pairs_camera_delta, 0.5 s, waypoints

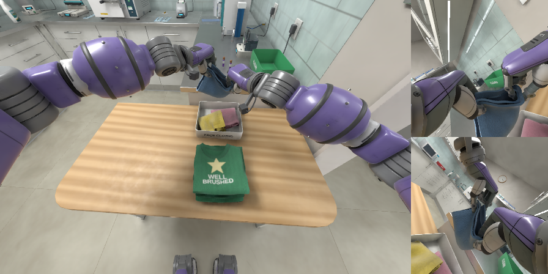R 97 -187 522, -7 4 100, -48 -88 1, 0, tips 16 38 124, 16 56 125, 6 45 63, -10 43 56. L 22 -248 517, 32 17 93, -50 87 1, 1, tips 16 -35 124, 16 -57 124, 7 -45 63, -10 -43 55. Base. Head 0 52. Camera 1309, 0 -62 -78

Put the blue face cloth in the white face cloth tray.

R: position x=+11 y=-13 z=+7 rotation rx=+0.1 ry=+1.4 rz=-14.4 thumb thumb_x=+0 thumb_y=+11 thumb_z=-4 index index_x=+2 index_y=-11 index_z=-4 middle middle_x=+0 middle_y=+0 middle_z=+0 ring ring_x=+0 ring_y=+0 ring_z=+0 | L: position x=-4 y=+6 z=+10 rotation rx=-0.5 ry=-1.4 rz=-1.9 grip=-1 thumb thumb_x=+0 thumb_y=-11 thumb_z=-4 index index_x=+2 index_y=+11 index_z=-4 middle middle_x=+0 middle_y=+0 middle_z=+0 ring ring_x=+0 ring_y=+0 ring_z=+0 | base forward=+0 left=+0 turn_left=+0.0
